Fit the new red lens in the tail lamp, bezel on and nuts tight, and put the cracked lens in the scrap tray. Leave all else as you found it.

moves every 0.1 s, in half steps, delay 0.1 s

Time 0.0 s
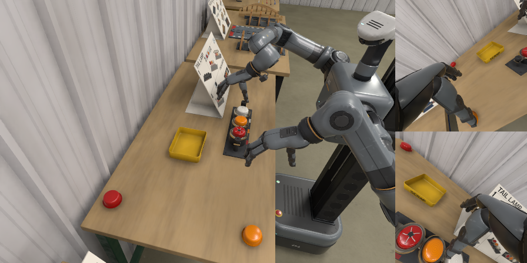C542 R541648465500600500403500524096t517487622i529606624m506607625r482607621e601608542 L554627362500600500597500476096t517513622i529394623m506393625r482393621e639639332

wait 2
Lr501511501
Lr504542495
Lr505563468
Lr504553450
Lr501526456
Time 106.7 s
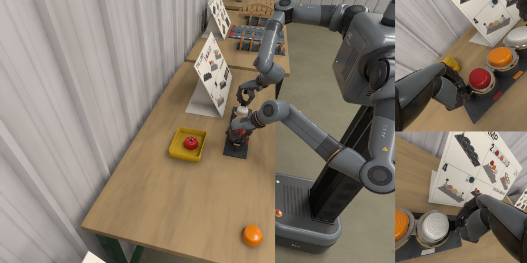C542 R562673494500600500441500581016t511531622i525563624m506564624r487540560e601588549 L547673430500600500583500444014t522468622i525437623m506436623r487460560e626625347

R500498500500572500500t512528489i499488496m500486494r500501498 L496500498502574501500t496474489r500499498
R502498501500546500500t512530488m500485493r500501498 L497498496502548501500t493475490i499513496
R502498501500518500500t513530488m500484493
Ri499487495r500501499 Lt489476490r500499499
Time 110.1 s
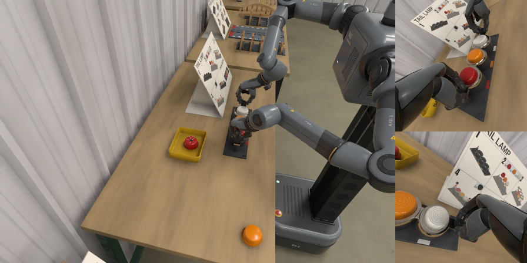C542 R563673494499600500416499554017t515530623i525564624m506564624r487540563e604582554 L549673430501600501553500415010t518466622i524443622m506434624r486457556e620615343

R494500499501576498500t505523492i499488496m500490496r500500497
R494500499500576500500t508525491m500489495r500500497 Lt503475489i500505498m500515494
R494500499500576500500t510528489i499487496m500488495
R496500500501564498500t511530488i499487495m500487494r500501498
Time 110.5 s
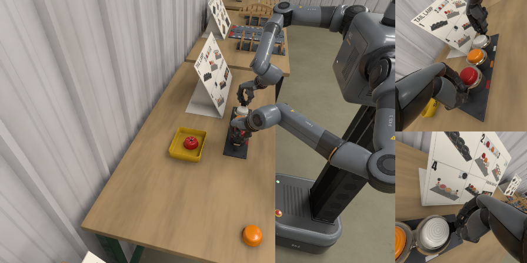C542 R562672494499600499459500591016t511530622i525562624m506564624r487540559e600590546 L549673430501600501553500415009t521464622i524443622m506434624r486457556e620615343

R500500500501534498500t512530488i499489496 L486498493499502502500t498477490
Rt514530488m500485493r500501499
R500500500500502500500r500501499
hold
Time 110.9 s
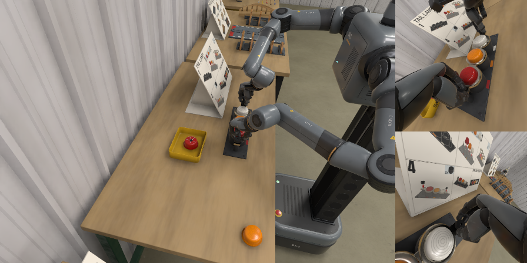C542 R562672494500600500480500598016t509531622i525561624m506564624r487541558e599592544 L549673430501600501552500415009t522464622i524443622m506434624r486457556e620615343

Rt516530488r500501499 Lt497486495i500503499m500509497
Lt499498500i500501500m500502500
Lt500501500i500499500m500499500
Lt500501500i500499500m500498500
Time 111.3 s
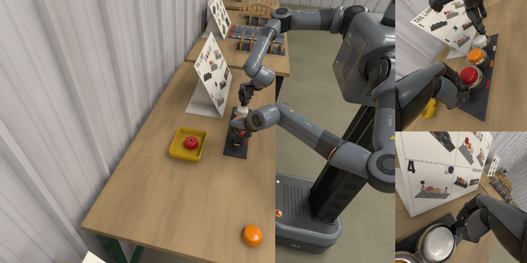C542 R562672494500600500480500598016t511530623i525562624m506564624r486542557e599592544 L548673430500600501552500415011t522466623i525442622m506434624r486457556e619615343

Lt499501499i500498500m500498500
Rt515530487 Lt498501499i500498500m500497500
Lt496507500i501493501m500495500r500501503
Lt493510501i501490501m500497500r500502506
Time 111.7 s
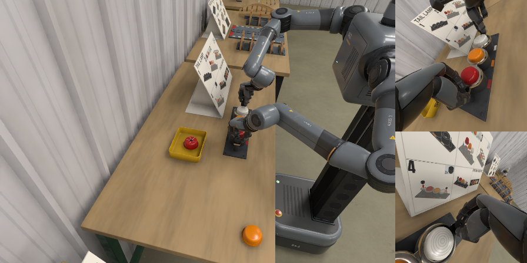C542 R562672494500600500479500598016t513530623i525562624m506564624r486542557e599592544 L548673430500600500552500415017t524468622i525439623m506431624r486457556e619615343

Lt491510501i501489501m500499500r500502507
Li501493501r500502506
Lt498501501i500499501r500501505
Lt501499500
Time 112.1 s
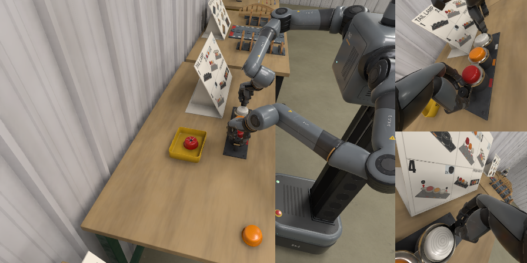C542 R561673494500600500479500598015t521532623i525561623m506564624r486542557e599592544 L547673429500600500552500415034t516479623i526427624m506429624r487460564e619615343

Rt504527488i499489496 L502500501500486500500i500502500
L502500501498452499500t501499500i500502500
L502498501500420500500
Rt502527489 L501498503500404500500
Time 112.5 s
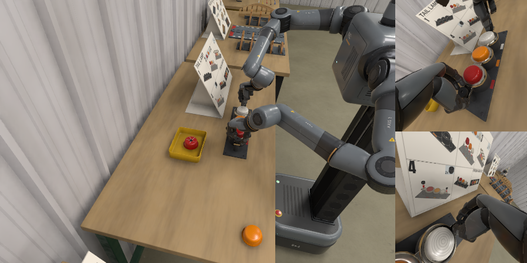C542 R561673494500600500479500598014t522532622i525561623m506564624r486542557e599592544 L547673429500600500571499430031t517477623i526430625m506429624r487460566e625623346

L502498505499404502500t500497500i500504500m500504500
L502500505499412502500t500491500i499509500m500509500
Rt502527489i499490496 L501500503499432502500
L502500501499462502500t501493499i500504499m500502499
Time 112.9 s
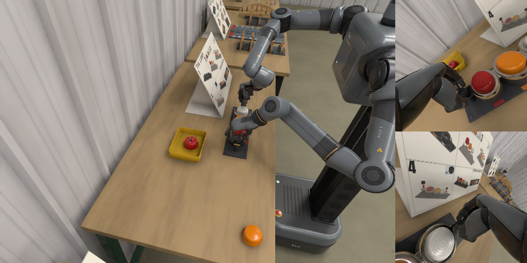C542 R561673494500600500480500598014t521532623i525561623m506564624r486542557e599592544 L547673430500600501600500490021t517473624i525435625m506435624r487460566e629640359

L502500501498486499500t502482494i499507497m500506497r500500498
Rt501527489 L502500501498498499500t504470488i499513495m500512494r500500497
L500498500500518500500t504474490i499512496m500512495
L499498497500550500500t503477491r500500497
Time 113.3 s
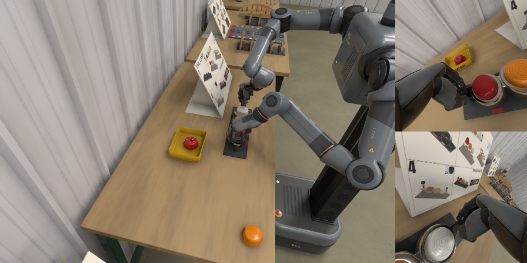C542 R561673494500600500480500598014t520532623i525561623m506564624r486542557e599592544 L547673430500600500600500499017t516469623i525437624m506435624r487460564e629640360

L497498496500576500500t503474489i499513495m500513494r500500497
L497500496500588500500t502470487i499515494
Rt500527489m500484493 L498500499502590501500r500500497
L498498499502586501500t497472488i499517494m500509496
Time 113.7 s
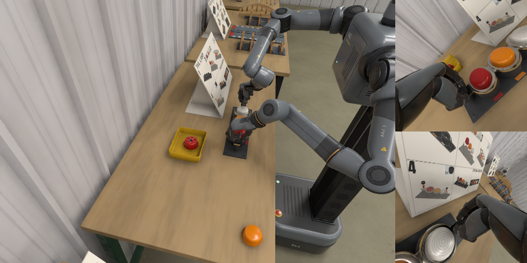C542 R561673494500600500480500598014t520532623i525561623m506565624r486542557e599592544 L547673429500600499584499446015t523468622i525435624m506439622r487460561e625625347

L499498502502572501500t494473488r500499497
L498498499501544503500
L496498498502520501500t491474489i499515495m500510496r500499498
hold
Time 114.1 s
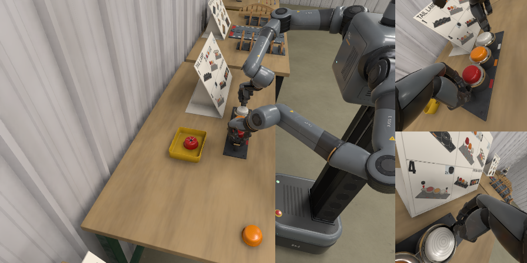C542 R561673494500600500480500598014t519532623i525561623m506565624r486542557e599592544 L547673429500600500554500416012t527467622i525437624m506438622r487459558e619615343

Rt500527489i499491497m500484492 Lt488474489r500499499
hold
Lt487474488r500499499
Rt499517494i500494498m500490496 Lt495484494i499509497m500506497
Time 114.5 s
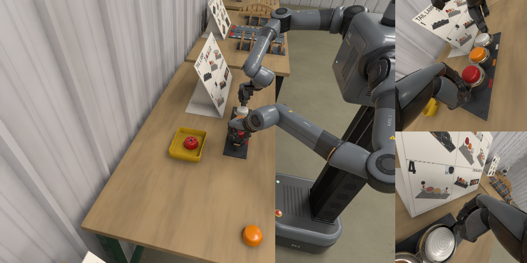C542 R561673494500600500480500598015t519532623i525561623m506565624r486542557e599592544 L547673429500600500554500416012t526467622i525437624m506438623r487458557e619615343

Rt500503500i500499500m500498500 Lt499497499i500502499m500501499r500501500
Rt500499500i500501500m500501500 Lt500501500i500499500m500499500r500501501
Rt500499500i500501500m500501500 L498498499500504500500t499501500i500498500m500498500
Rt500499500i500502500m500502500 Lt498502500i500498500m500498500
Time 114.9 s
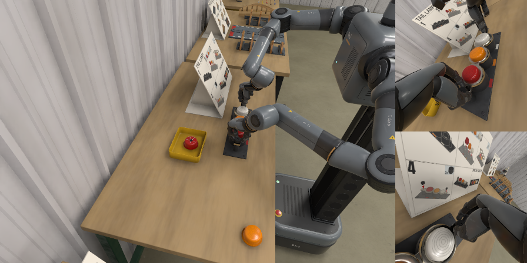C542 R561672494500600500480500598018t519529623i525562624m506566624r486542557e599592544 L547673429500600500553500415015t529469622i525436624m506438623r487459557e619614343

Rt500498500i500502500m500502500 Lt498502500i500498500m500497500
Ri500503500m500502500 Lt498502500i500498500
Rt499498499m500501500 L500500500t498502500i500499500
R500494500t499495500i500504500m500502500r500499502 L500496500t496505500i500497500m500497500r500500502
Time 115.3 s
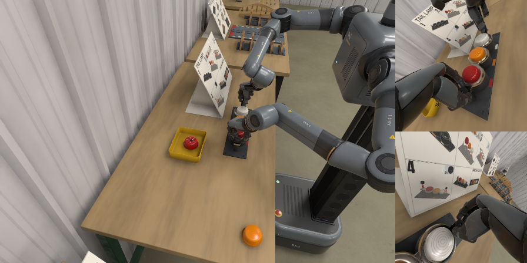C542 R562672494500600500480500598023t519527623i525565624m506568624r486542557e599592544 L547673429500600500552500415020t527471622i525433624m506435623r487459557e619614343

R500480500i500504500m500502500r500499505e496480498 L500482500t492507501m500496501r500501505
R502462501500496500500t498496501i500504501r500498506e496456505 L501464498500498500500t491506501i500497500r500501505
R506440505500484500500r500499506 L504446495500492500500t494503501m500497502r500501506e500470487
R510426511500468500500t499495500i501506500m500505500r500499505 L506430487500480500500t497505501i501494501m500494501r500500505e509460482
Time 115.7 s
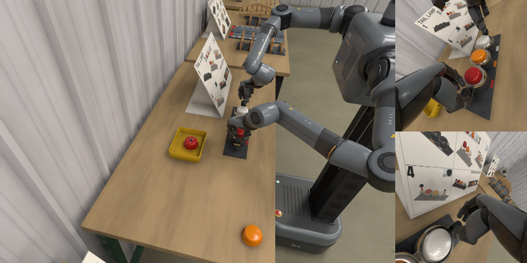C542 R562667495500600500477500597031t518523623i526570624m506570624r487541562e599584546 L547668429500600500553500415030t519477623i526430624m506431624r487460562e619610341

R517420519500452500500t499490500i501510500m500511500 L508414475500464500500t499510501i501489501m500489501
R523424526500446500500t500486500i501515500m500515500r500500502 L510412465500456500500t499515500i501485500m500484500
R527428528500448500500t500483500i502517500m500517500 L511424463500462500500t499517500i502483500m500482500r500500501
R523446526501458498500t500487500i501513500m500513500r500500501 L509448467498472499500
